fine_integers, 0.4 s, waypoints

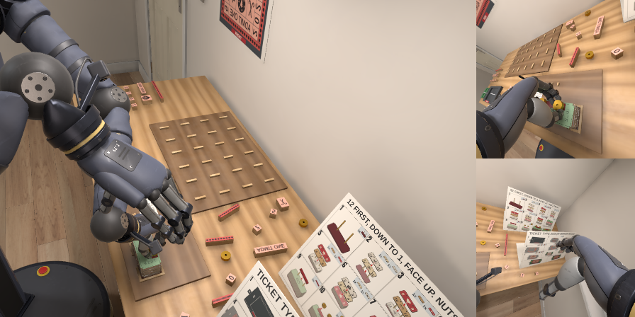R 572 -215 466, 0 0 -100, 100 0 0, 96, tips 15 -12 123, 21 106 124, 4 106 125, -13 107 122, -28 104 102. L 485 -3 74, 0 0 -100, -31 -95 0, 16, tips 16 -32 123, 24 -65 125, 6 -62 124, -10 -40 62, -21 -40 56. Base. Camera 730 -554 882, -8 77 -64, 98 18 10
57211,-21510,46585,-22204,-22208,-3,9600,1497,-1205,12306,2111,10566,12424,396,10633,12532,-1253,10669,12162,-2813,10436,10223,48500,-259,7429,31032,-4875,-2,1611,1560,-3224,12349,2388,-6466,12500,636,-6205,12407,-956,-4032,6195,-2074,-3971,5593,0,0,0

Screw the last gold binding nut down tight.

57201,-21415,46608,-22214,-22213,7,9600,1492,-1200,12307,2112,10562,12425,393,10631,12533,-1256,10666,12164,-2815,10434,10224,48618,-179,7442,26894,-16257,7,143,1550,-4296,12067,2296,-5639,12317,621,-5629,12145,-951,-4024,5750,-2080,-3988,5339,1,16,-1
